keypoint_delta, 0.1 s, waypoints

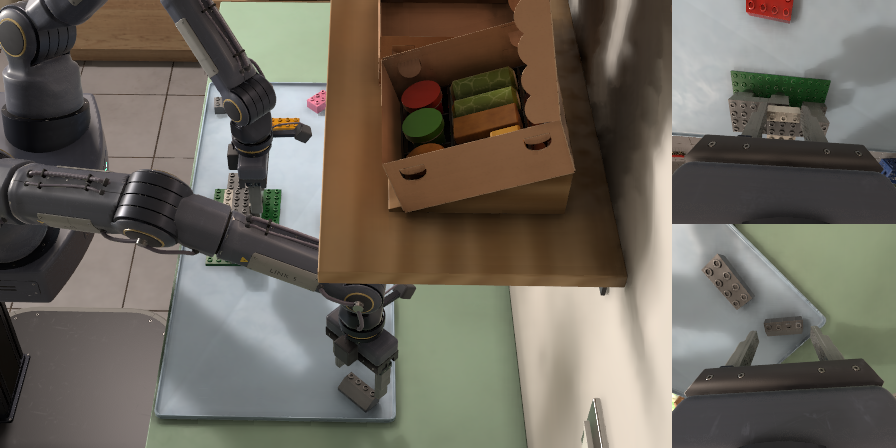R 33 1391 997, 0 100 0, 71 0 -71, 75. L -147 1353 1360, 0 100 0, -1 0 -100, 46. Base. Camera 1449, 0 72 69, 100 1 0

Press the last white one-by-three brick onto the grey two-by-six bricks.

R500499499 L500503500500501510500501490 B500500500
